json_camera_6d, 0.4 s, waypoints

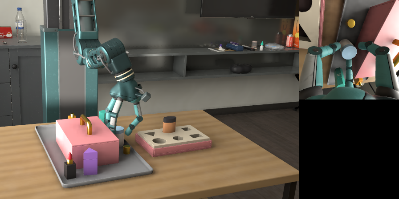R -100 91 1253, -23 97 4, -94 -21 -27, 52, tips 0 -34 153, 30 18 152, -29 17 153. Base. Camera 514, 5 -96 -29
{"arm": {"position": [-0.100, 0.091, 1.253], "rotation": [0.253, 0.102, -0.962, -0.940, -0.211, -0.270], "gripper": 0.052, "thumb": [0.000, -0.034, 0.153], "index": [0.030, 0.018, 0.152], "middle": [-0.029, 0.017, 0.153]}, "base": [0.000, 0.000, 0.000]}

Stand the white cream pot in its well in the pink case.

{"arm": {"position": [-0.100, 0.097, 1.254], "rotation": [0.254, 0.101, -0.962, -0.940, -0.210, -0.270], "gripper": 0.036, "thumb": [0.000, -0.026, 0.153], "index": [0.024, 0.013, 0.152], "middle": [-0.022, 0.012, 0.153]}, "base": [0.000, 0.000, 0.000]}
